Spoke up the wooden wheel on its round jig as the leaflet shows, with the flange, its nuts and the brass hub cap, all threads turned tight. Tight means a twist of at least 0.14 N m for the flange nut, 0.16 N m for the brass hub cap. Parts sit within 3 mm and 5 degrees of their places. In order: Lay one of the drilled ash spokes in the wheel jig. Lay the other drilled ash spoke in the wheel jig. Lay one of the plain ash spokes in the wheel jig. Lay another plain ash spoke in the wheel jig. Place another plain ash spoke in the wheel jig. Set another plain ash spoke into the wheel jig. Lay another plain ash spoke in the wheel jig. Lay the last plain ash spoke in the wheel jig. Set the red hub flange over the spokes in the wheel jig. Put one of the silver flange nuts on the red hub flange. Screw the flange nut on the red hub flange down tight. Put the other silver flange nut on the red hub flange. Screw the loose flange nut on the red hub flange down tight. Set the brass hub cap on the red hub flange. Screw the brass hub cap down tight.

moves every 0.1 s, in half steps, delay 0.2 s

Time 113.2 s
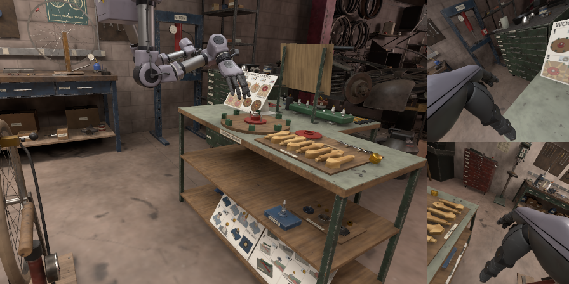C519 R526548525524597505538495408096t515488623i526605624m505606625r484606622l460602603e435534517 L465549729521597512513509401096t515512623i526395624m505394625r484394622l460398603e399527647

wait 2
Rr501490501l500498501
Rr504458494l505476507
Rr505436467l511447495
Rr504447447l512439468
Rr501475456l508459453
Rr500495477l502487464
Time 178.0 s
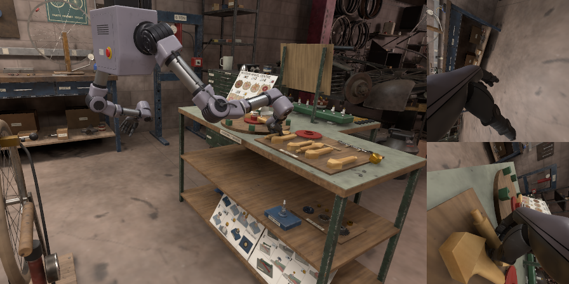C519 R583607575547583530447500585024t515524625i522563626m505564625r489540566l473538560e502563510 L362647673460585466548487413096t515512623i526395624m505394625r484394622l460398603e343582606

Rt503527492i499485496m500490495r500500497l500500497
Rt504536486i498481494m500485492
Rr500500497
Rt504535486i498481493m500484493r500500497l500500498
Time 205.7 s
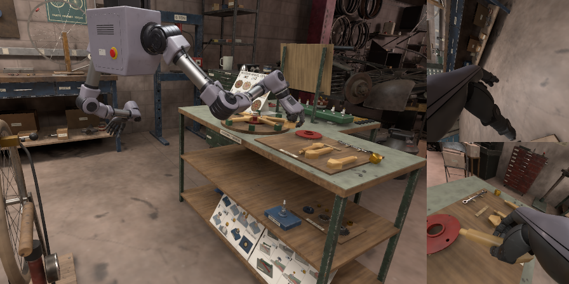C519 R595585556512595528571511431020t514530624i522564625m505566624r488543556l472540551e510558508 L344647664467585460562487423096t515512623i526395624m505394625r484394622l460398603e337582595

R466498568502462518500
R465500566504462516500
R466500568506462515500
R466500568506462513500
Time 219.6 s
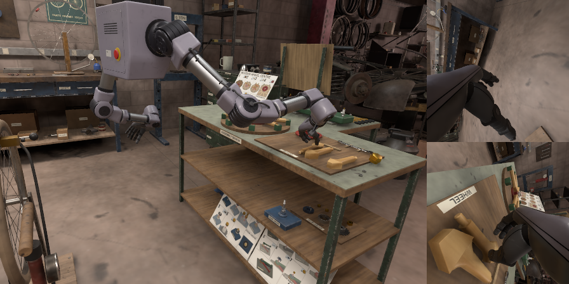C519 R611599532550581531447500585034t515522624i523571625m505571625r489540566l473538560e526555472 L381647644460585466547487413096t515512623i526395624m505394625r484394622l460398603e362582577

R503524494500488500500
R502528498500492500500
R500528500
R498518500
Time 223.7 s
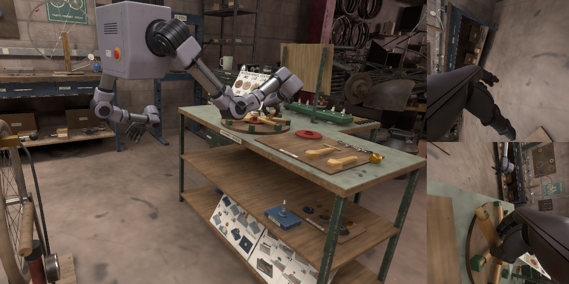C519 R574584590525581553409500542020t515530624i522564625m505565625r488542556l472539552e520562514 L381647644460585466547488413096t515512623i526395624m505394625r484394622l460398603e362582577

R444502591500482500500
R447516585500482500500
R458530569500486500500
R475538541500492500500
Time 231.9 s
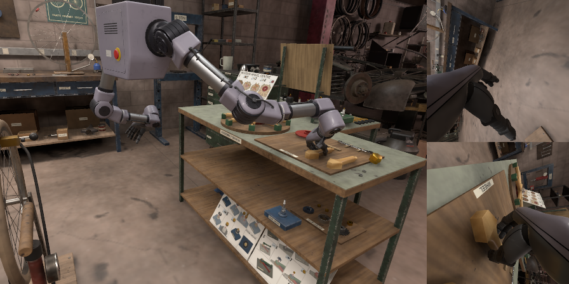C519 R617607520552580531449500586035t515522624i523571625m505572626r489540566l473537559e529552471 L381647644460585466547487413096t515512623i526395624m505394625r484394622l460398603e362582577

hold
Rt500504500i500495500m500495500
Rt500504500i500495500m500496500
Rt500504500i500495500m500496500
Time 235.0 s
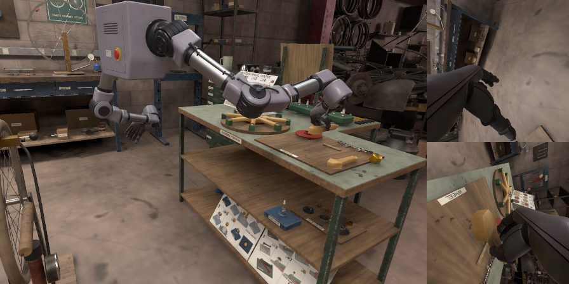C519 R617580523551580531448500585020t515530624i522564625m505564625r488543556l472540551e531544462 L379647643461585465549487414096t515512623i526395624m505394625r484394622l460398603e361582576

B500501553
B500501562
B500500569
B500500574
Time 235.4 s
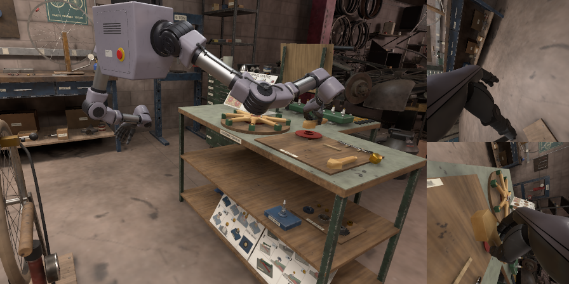C519 R616580549547580538437500578020t515530624i522564625m505564625r488543556l472540551e538544476 L365647637466585460560487421096t515512623i526395624m505394625r484394622l460398603e356582569

B501500578
B501500581
B500500584
B500501582
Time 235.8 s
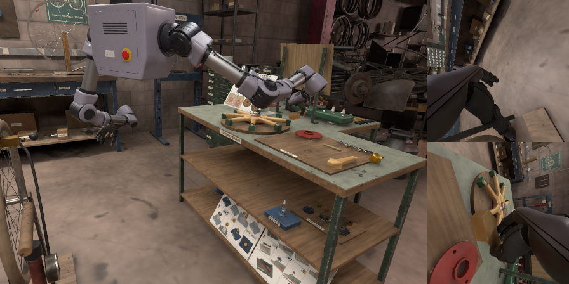C519 R607580591537580547422500562020t515530624i522564625m505564625r488543556l472540551e546544502 L342647622475585454576487436096t515512623i526395624m505394625r484394622l460398603e349582555

B500501580
B500500579
B500500574
B500500566
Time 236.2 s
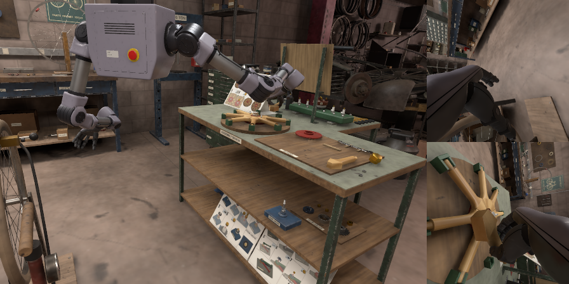C519 R587580634525580554409500542020t515530624i522564625m505564625r488543556l472540551e549544533 L322647602487585449589487455096t515512623i526395624m505394625r484394622l460398603e345582538

B500500559
B500500549
B500500540
B500500529
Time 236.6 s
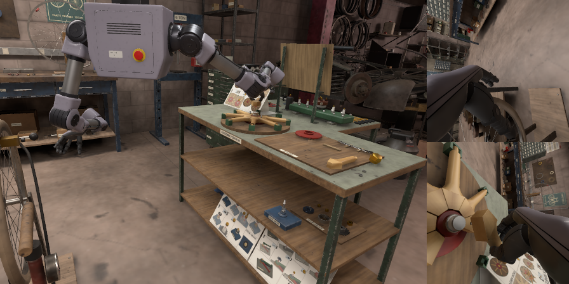C519 R564580663515580558403500524020t515530624i522564625m505564625r488543556l472540551e546544558 L311647583496585448595487473096t515512623i526395624m505394625r484394622l460398603e345582524

B500500518
hold
hold
hold
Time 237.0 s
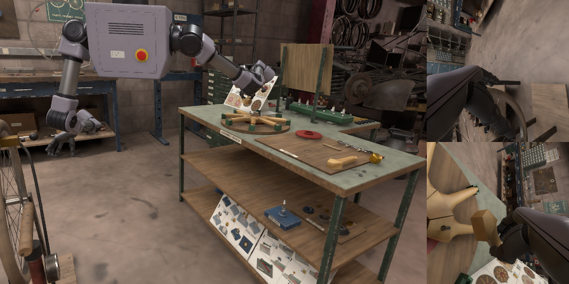C519 R554580674510580559401500517020t515530624i522564625m505564625r488543556l472540551e543544570 L307647574500585448597487480096t515512623i526395624m505394625r484394622l460398603e346582517

hold
hold
R514502496500502500500
R534506494
R555512490500506500500
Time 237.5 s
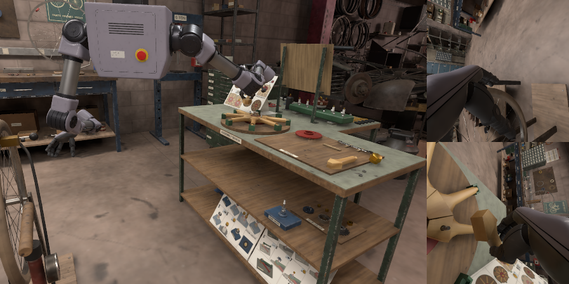C519 R554580674510580559401500517020t515530624i522564625m505564625r488543556l472540551e543544570 L307647575500585448597487480096t515512623i526395624m505394625r484394622l460398603e346582517

R567520488502508500500
R563536489502508500500
R549546490500506500500
R528546495
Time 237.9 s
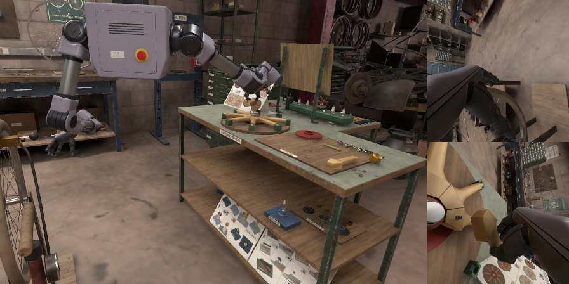C519 R564582672512580559402500521020t515530624i522564625m505564625r488543556l472540551e544542571 L307647575500585448597487480096t515512623i526395624m505394625r484394622l460398603e346582517

R510534499
R500520500
R500508500
hold
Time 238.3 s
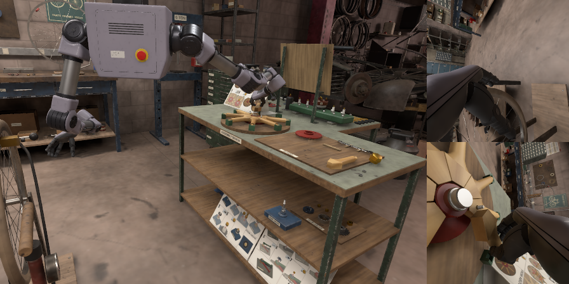C519 R571591671513580559403499523020t515530624i522564625m505564625r488543556l472540551e542542575 L307647575500585448597487480096t515512623i526395624m505394625r484394622l460398603e346582517

hold
hold
R502506500498498500500
R504514500496496500500
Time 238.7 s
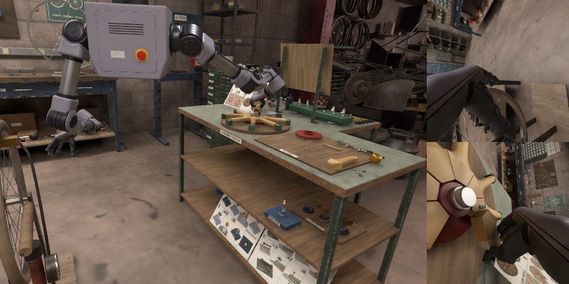C519 R571592671514580559403500523020t515530624i522564625m505564625r488543556l472540551e541542575 L307647575500585448597487480096t515512623i526395624m505394625r484394622l460398603e346582517

R502518500
R500518500
R498518496
R500514496
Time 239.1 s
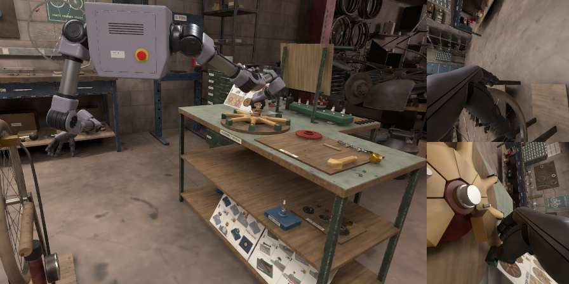C519 R571595670513581558402500521020t515530624i522564625m505564625r488543556l472540551e540542578 L307647575500585448597487480096t515512623i526395624m505394625r484394622l460398603e346582517

R500514496
R500516498
R500522500
R500522500
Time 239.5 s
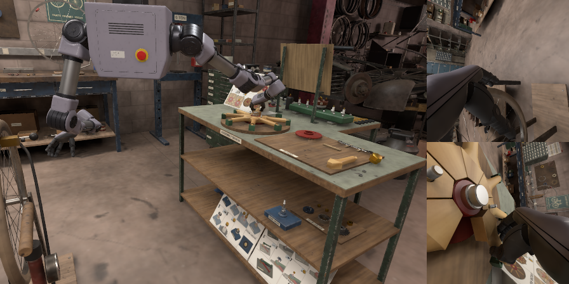C519 R571598670513581558402500521020t515530624i522564625m505564625r488543556l472540551e539543579 L307647575500585448597487480096t515512623i526395624m505394625r484394622l460398603e346582517

R500514500
hold
hold
hold
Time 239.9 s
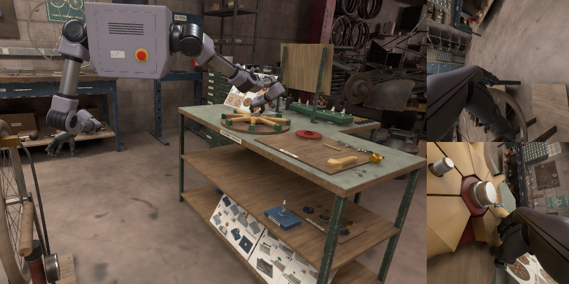C519 R571601670512580558402500521020t515530624i522564625m505564625r488543556l472540551e538543581 L307647575500585448597487480096t515512623i526395624m505394625r484394622l460398603e346582517

hold
R500500500
hold
hold
hold
R500500500
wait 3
Rt503522493i499487496m500489496
R500502500t501507498i500496499m500497499
R500504500t500499500i500501500m500501500
hold
Ri500501500m500501500
Rt500499500i500501500
Rt500497500i500503500m500503500
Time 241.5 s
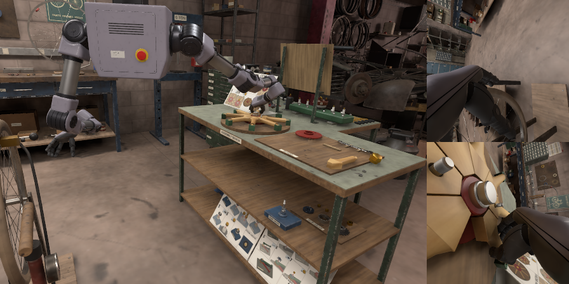C519 R571602670513581558402500521024t515528624i522566626m505566625r488543556l472540551e538543581 L307647575500585448597487480096t515512623i526395624m505394625r484394622l460398603e346582517

Rt500494500i501506500m500506500r500499503l500499503
Ri500504500m500506500r500498506l500499504
Rt500497500m500503500r500497507l500499505
R500496500r500498506l500499505
R500484500r500499504l500499504
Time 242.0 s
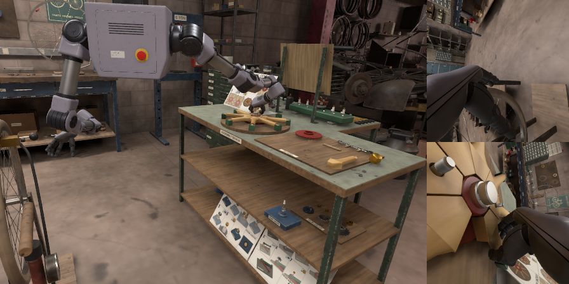C519 R571602670513581558402500521034t515523624i523571626m505571625r488542558l473539553e538543581 L307647575500585448597487480096t515512623i526395624m505394625r484394622l460398603e346582517

R502468498r500500503l500499503
R502448498
R500434500500500502500
R500426500l500500501
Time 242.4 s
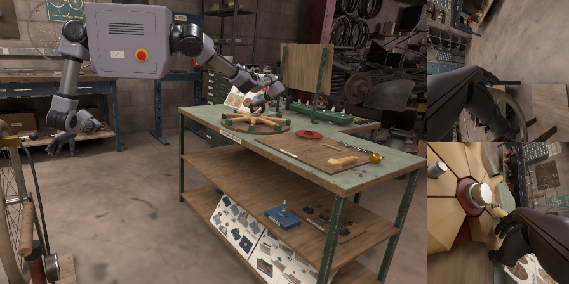C519 R571599670513581558402500522035t515522624i523571626m505572625r489540565l473538558e539543579 L307647575500585448597487480096t515512623i526395624m505394625r484394622l460398603e346582517

R500430500
R500448500
R498466500
R498482500
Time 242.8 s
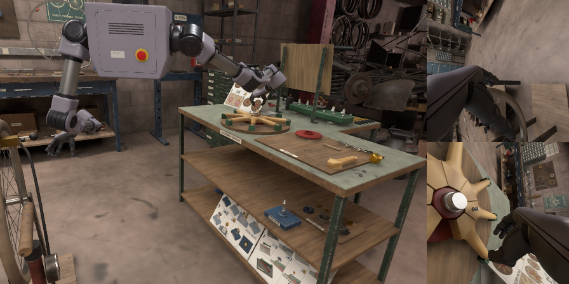C519 R571585670513581558402500522035t515522624i523571626m505572625r489540566l473538559e544540574 L307647575500585448597487480096t515512623i526395624m505394625r484394622l460398603e346582517

hold
hold
hold
B499500499
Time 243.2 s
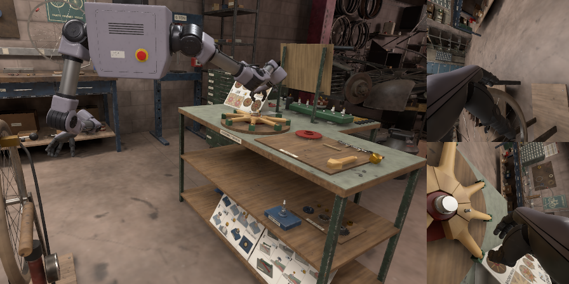C519 R571580670512581558402499522035t515522624i523571626m505572625r489540566l473538560e545538573 L307647575500585448597487480096t515512623i526395624m505394625r484394622l460398603e346582517

B496497493
B489492481
R504500498 B481486467
B473482455
B467478445
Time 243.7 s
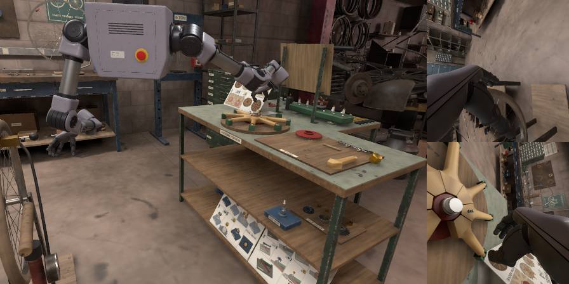C519 R574580665513581558403499524035t515522624i523571626m505572625r489540566l473538560e547538568 L308646576499585448597488477096t515512623i526395624m505394625r484394622l460398603e347582517

B461474436
B456472428
B453470423
B451469420
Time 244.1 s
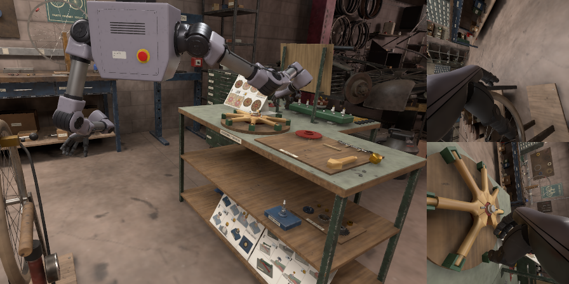C519 R602580627522581555408499538035t515522624i523571626m505572625r489540566l473538560e560538535 L326647579491585448592487463096t515512623i526395624m505394625r484394622l460398603e354582515

B451469420
B451470420
B454471425
B458473431
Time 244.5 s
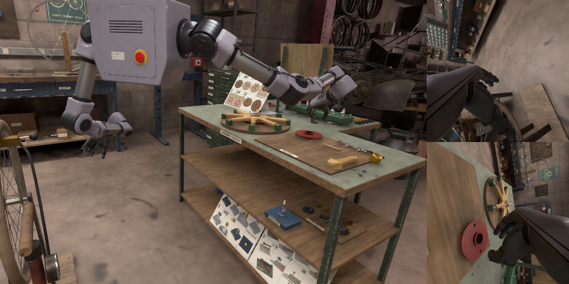C519 R632580562534581549418499558035t515522624i523571626m505572625r489540566l473538560e570538483 L352647578480585452581487443096t515512623i526395624m505394625r484394622l460398603e365582509

B464477440
B470480449
B476484459
B484489472
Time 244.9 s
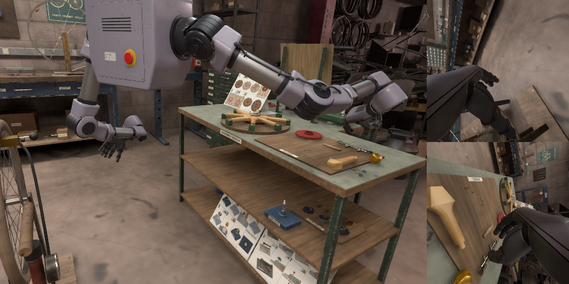C519 R645580500543581541432499573035t515522624i523571626m505572625r489540566l473538560e568538436 L374647572470585457568487428096t515512623i526395624m505394625r484394622l460398603e373582503

B492494485
hold
hold
hold
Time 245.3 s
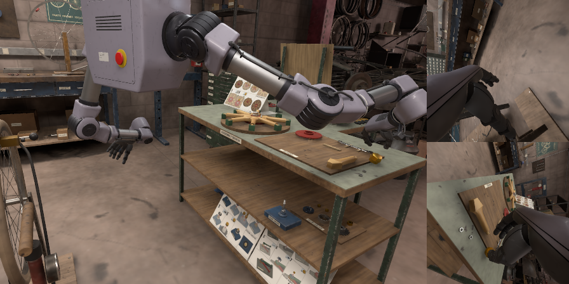C519 R647580473546581537439499579035t515522624i523571626m505572625r489540566l473538560e565538415 L383647568466585459562487422096t515512623i526395624m505394625r484394622l460398603e376582500

hold
hold
hold
R498500504
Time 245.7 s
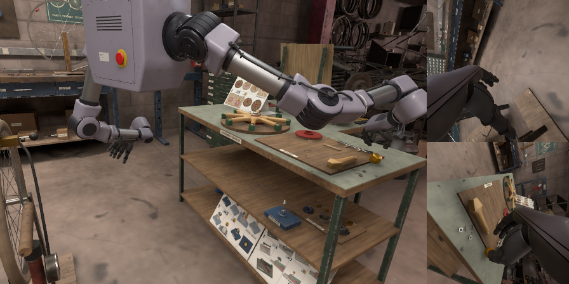C519 R647580474546581537439499579035t515522624i523571626m505572625r489540566l473538560e565538416 L383647569467585460562487422096t515512623i526395624m505394625r484394622l460398603e376582500

R490504515
R478508533500502500500
R462512555500506498500
R450516572502508498500
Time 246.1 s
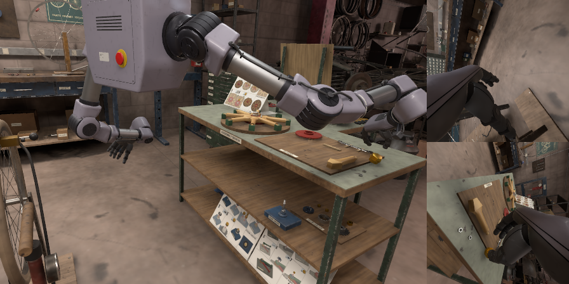C519 R646580475546581537439499579035t515522624i523571626m505572625r489540566l473538560e565539416 L383647569467585460562487422096t515512623i526395624m505394625r484394622l460398603e376582500

R445526581502508498500
R447538581502508498500
R457556565502508498500
R469568546502506498500
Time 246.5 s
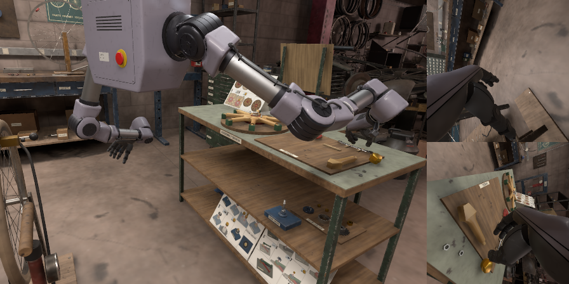C519 R637584488549580534443500582035t515522624i523571626m505572625r489540566l473538560e560547414 L383647569467585460562487422096t515512623i526395624m505394625r484394622l460398603e376582500

R483564524502504498500
R493546511502504498500
R500524502
R500510500
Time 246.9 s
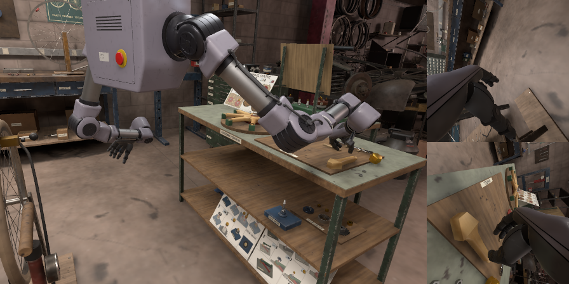C519 R630596499552579533446500584035t515522624i523571626m505572625r489540566l473538560e553557420 L383647569467585460562487422096t515512623i526395624m505394625r484394622l460398603e376582500

hold
hold
hold
R501514492
R502528486498502500500
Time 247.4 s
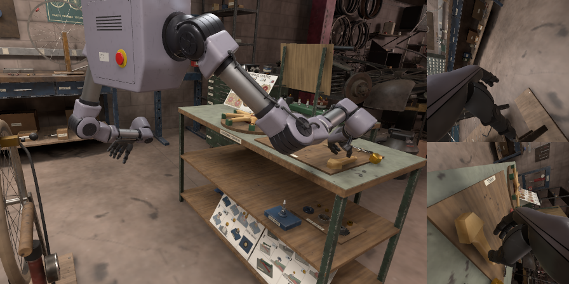C519 R630599499552579533447500585035t515522624i523571626m505572625r489540566l473538560e552558421 L383647569467585460562487422096t515512623i526395624m505394625r484394622l460398603e376582500

R503536488
R502532496
R500520500
hold
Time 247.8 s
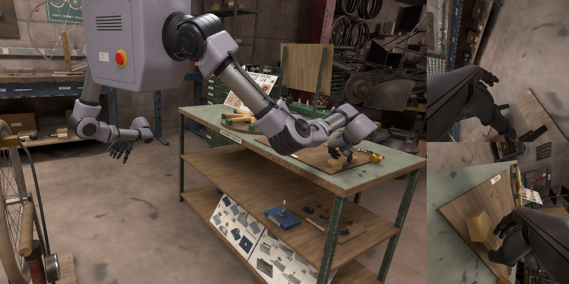C519 R631605497553579531448500585035t515522624i523571626m505572625r489540566l473538560e551559421 L383647569467585460562487422096t515512623i526395624m505394625r484394622l460398603e376582500

hold
R500500500t500501500i500497500m500499500
Rt500504500i499494500m500495500
hold
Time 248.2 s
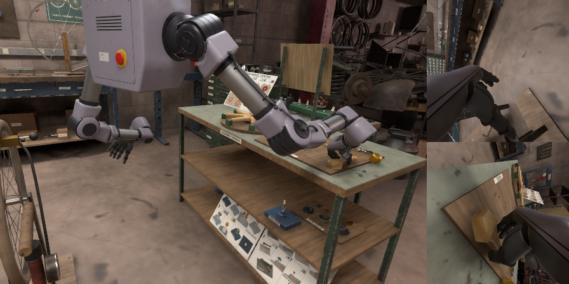C519 R631606497553579531448500586035t515522624i523571626m505572625r489540566l473538560e551560421 L383647569467585460562487422096t515512623i526395624m505394625r484394622l460398603e376582500

Rt500504500i499494499m500495500
Rt500503500i499494499m500495500
Rt500503500m500495500
Rt500499500i500501500m500495500
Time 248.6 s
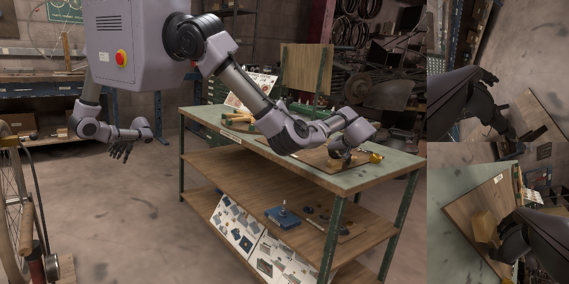C519 R631606497553579531448500586025t515526624i522565625m505566625r489540566l473538560e551560421 L383647569467585460562487422096t515512623i526395624m505394625r484394622l460398603e376582500

Ri500501500m500498500
Rt501513497i500494498m500495498r500500499l500500499
Rt503526492i499487496m500490495r500500497l500500497
Rt504535486i499483494m500485492
Rt504533487r500500497
